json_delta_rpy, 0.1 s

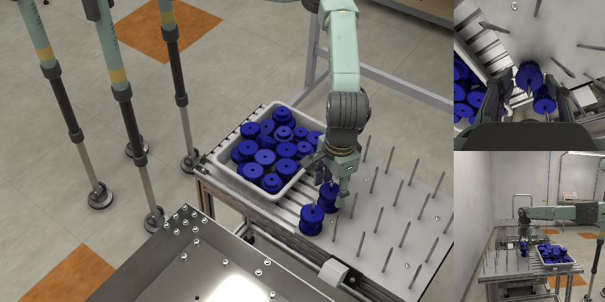R 728 -258 74, 0 -1 -100, 73 -68 0, 61. Base. Camera 834 -974 1016, -30 59 -75, 91 40 -4

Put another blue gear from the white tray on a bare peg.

{"arm": {"position": {"x": 0.0, "y": 0.0, "z": 7.1}}}
